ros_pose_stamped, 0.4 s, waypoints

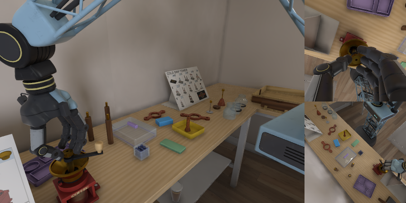R 459 686 193, 7 -10 -99, 53 -84 12, 21, tips 0 -20 176, 30 13 176, 0 24 178, -30 14 176. Camera 0 687 467, 79 -51 -34, -54 -84 -1
pose: {position: {x: 0.4587, y: 0.6855, z: 0.1926}, orientation: {x: 0.958, y: 0.279, z: 0.021, w: 0.056}}
gripper: {position: 0.0212}
thumb: {thumb_x: 0.0000, thumb_y: -0.0200, thumb_z: 0.1755}
index: {index_x: 0.0303, index_y: 0.0130, index_z: 0.1759}
middle: {middle_x: 0.0000, middle_y: 0.0245, middle_z: 0.1782}
ring: {ring_x: -0.0303, ring_y: 0.0142, ring_z: 0.1757}

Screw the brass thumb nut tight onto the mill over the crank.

pose: {position: {x: 0.4604, y: 0.6845, z: 0.1926}, orientation: {x: 0.991, y: -0.121, z: -0.008, w: 0.058}}
gripper: {position: 0.0066}
thumb: {thumb_x: 0.0000, thumb_y: -0.0121, thumb_z: 0.1726}
index: {index_x: 0.0303, index_y: 0.0146, index_z: 0.1760}
middle: {middle_x: 0.0000, middle_y: 0.0065, middle_z: 0.1722}
ring: {ring_x: -0.0303, ring_y: 0.0132, ring_z: 0.1757}
